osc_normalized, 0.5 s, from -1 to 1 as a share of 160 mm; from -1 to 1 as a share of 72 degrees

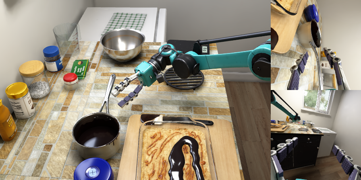R 578 -85 159, 33 94 -7, 94 -33 -6, 116. L 335 866 107, -67 67 -32, -22 24 95, 58. Camera -459 692 799, 77 11 -63, 11 -99 -4

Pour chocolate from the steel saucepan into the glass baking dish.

[0.000, 0.000, 0.000, 0.000, 0.000, 0.000, -1.00, -0.051, 0.431, -0.126, 0.006, -0.008, -0.009, 0.00]
